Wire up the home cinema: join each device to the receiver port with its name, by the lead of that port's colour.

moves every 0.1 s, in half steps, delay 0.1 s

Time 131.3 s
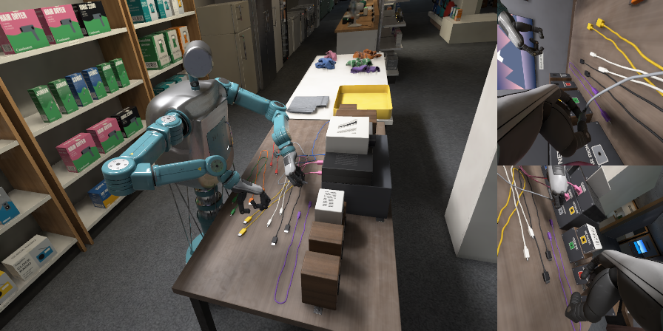C533 R487672438504596473599500513018t517524606i517570608m506543574e393614427 L538691499559578479534500594001t517465607i519443609m507455563e520649602

L500500500t502486492i503515490
Lt502487492i503514490m500500499
Lm500500501
hold
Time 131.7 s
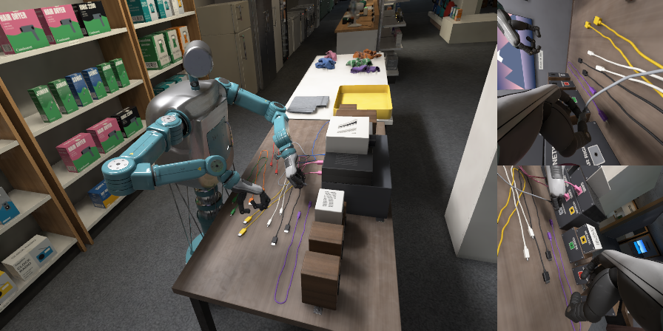C533 R487672438504596473599500513018t517524606i517570608m506543574e392614427 L538693499559578478534500594002t517466607i519443609m507454561e519649602

hold
L510510505
L519524509
L527534512500502502500
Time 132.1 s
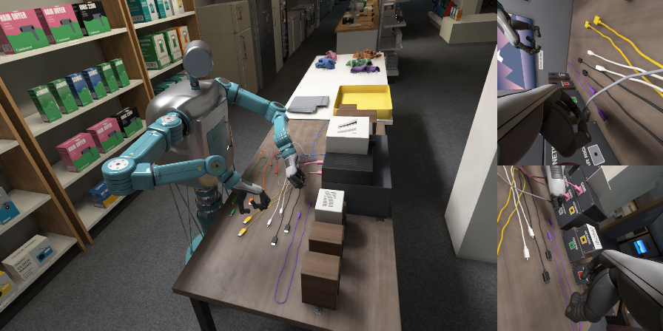C533 R487672438504596473599500513018t517524606i517570608m506543574e392614427 L539693499559578479534500594002t518466606i519443608m507454562e519649603

L529536514
L535532509500502502500
L534526503500502502500
L534514497
